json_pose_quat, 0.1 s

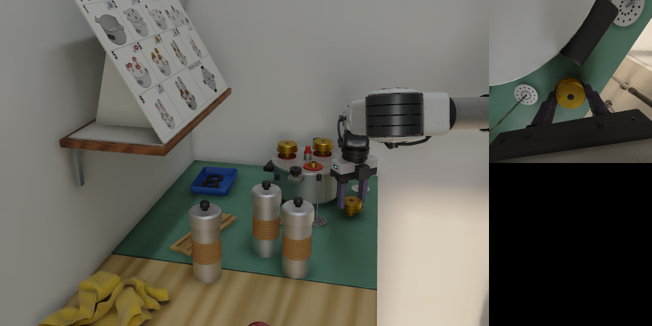R 619 -100 41, 0 -1 -100, -71 -70 0, 53. Base. Camera 466 1092 633, 33 -86 -38, -94 -35 -1
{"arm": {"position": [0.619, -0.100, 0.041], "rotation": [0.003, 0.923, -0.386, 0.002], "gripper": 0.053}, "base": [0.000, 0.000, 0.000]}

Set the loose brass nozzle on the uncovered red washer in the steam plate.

{"arm": {"position": [0.619, -0.100, 0.053], "gripper": 0.043}}
